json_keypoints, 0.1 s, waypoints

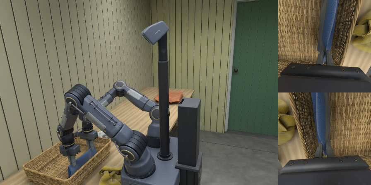R 475 5 910, -6 0 -100, 100 0 -6, 11. L 474 182 909, -6 0 -100, -100 0 6, 8. Base. Camera -310 941 1612, 39 -88 -28, -92 -39 -5
{"right": {"points": [481.4, 5.1, 1029.5, 459.2, 5.2, 910.6, 490.0, 5.2, 908.8]}, "left": {"points": [480.9, 182.1, 1029.2, 460.3, 182.3, 910.2, 487.9, 182.5, 908.6]}, "base": [0.0, 0.0, 0.000]}

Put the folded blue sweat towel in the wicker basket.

{"right": {"points": [546.8, 5.6, 989.7, 509.2, 5.4, 875.0, 534.8, 5.6, 869.6]}, "left": {"points": [546.5, 182.9, 989.1, 509.6, 182.7, 874.2, 533.7, 182.8, 869.2]}, "base": [0.0, 0.5, 0.000]}
